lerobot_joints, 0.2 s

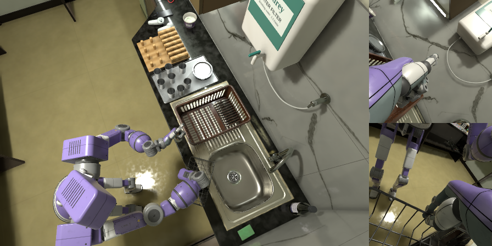R joints 102 -6 -80 29 105 -98 -116, 529 45 913, 8 0 -100, -87 49 -6, 0, tips 15 46 122, 24 53 126, 5 47 123, -10 43 56. L joints 40 34 -21 129 149 65 -36, 570 233 1139, 95 -32 5, -32 -95 -5, 0, tips 65 -95 80, 22 -40 60, 5 -39 60, -12 -37 51. Torso joints 448. Base. Camera 539 -118 2293, 1 35 -94, 100 -9 -2
{"right_j1.pos": 101.6, "right_j2.pos": -5.6, "right_j3.pos": -80.3, "right_j4.pos": 29.4, "right_j5.pos": 105.2, "right_j6.pos": -97.5, "right_j7.pos": -116.4, "right_grip.pos": 0, "right_thumb_x.pos": 15.1, "right_thumb_y.pos": 46.5, "right_thumb_z.pos": 122.4, "right_index_x.pos": 24.0, "right_index_y.pos": 53.5, "right_index_z.pos": 126.1, "right_middle_x.pos": 4.5, "right_middle_y.pos": 46.6, "right_middle_z.pos": 122.6, "right_ring_x.pos": -10.2, "right_ring_y.pos": 43.1, "right_ring_z.pos": 55.6, "left_j1.pos": 40.2, "left_j2.pos": 33.8, "left_j3.pos": -20.8, "left_j4.pos": 129.2, "left_j5.pos": 148.8, "left_j6.pos": 65.3, "left_j7.pos": -36.2, "left_grip.pos": 0, "left_thumb_x.pos": 65.3, "left_thumb_y.pos": -94.7, "left_thumb_z.pos": 80.0, "left_index_x.pos": 22.0, "left_index_y.pos": -39.6, "left_index_z.pos": 60.1, "left_middle_x.pos": 4.6, "left_middle_y.pos": -39.5, "left_middle_z.pos": 59.8, "left_ring_x.pos": -11.6, "left_ring_y.pos": -36.8, "left_ring_z.pos": 51.1, "t1.pos": 447.7, "forward.pos": 0.0, "left.pos": 0.0, "turn_left.pos": 0.0}

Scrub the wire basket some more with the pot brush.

{"right_j1.pos": 101.5, "right_j2.pos": -5.5, "right_j3.pos": -80.3, "right_j4.pos": 29.7, "right_j5.pos": 105.1, "right_j6.pos": -97.4, "right_j7.pos": -116.2, "right_grip.pos": 0, "right_thumb_x.pos": 15.1, "right_thumb_y.pos": 43.5, "right_thumb_z.pos": 122.4, "right_index_x.pos": 23.0, "right_index_y.pos": 55.5, "right_index_z.pos": 125.1, "right_middle_x.pos": 4.3, "right_middle_y.pos": 49.1, "right_middle_z.pos": 122.9, "right_ring_x.pos": -10.2, "right_ring_y.pos": 42.7, "right_ring_z.pos": 55.9, "left_j1.pos": 40.3, "left_j2.pos": 33.8, "left_j3.pos": -20.8, "left_j4.pos": 129.2, "left_j5.pos": 148.9, "left_j6.pos": 65.3, "left_j7.pos": -36.3, "left_grip.pos": 0, "left_thumb_x.pos": 64.2, "left_thumb_y.pos": -95.3, "left_thumb_z.pos": 80.1, "left_index_x.pos": 22.1, "left_index_y.pos": -42.4, "left_index_z.pos": 57.0, "left_middle_x.pos": 4.6, "left_middle_y.pos": -43.2, "left_middle_z.pos": 55.6, "left_ring_x.pos": -11.7, "left_ring_y.pos": -38.9, "left_ring_z.pos": 48.9, "t1.pos": 447.8, "forward.pos": 0.2, "left.pos": 0.0, "turn_left.pos": 0.0}
